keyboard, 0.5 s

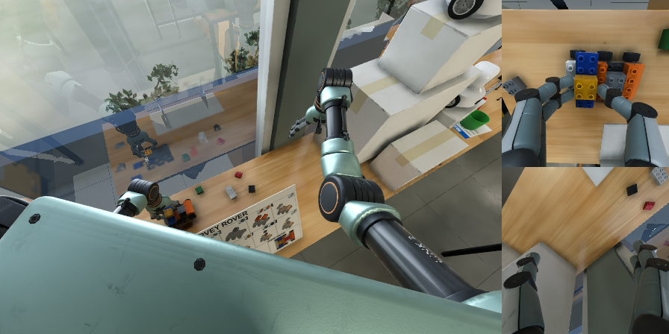R 222 594 458, 0 100 0, -97 0 24, 126, tips 0 -75 146, 12 74 147, -12 74 147. L -353 848 253, -2 100 0, 90 2 43, 31, tips 0 25 145, 12 -24 146, -12 -23 146. Base. Camera 928, 0 87 49, 100 0 0

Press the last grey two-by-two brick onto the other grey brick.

L> a38 r57 s29 e20 z15 thumb 0 5 1 index 0 -6 0 middle 0 -6 0
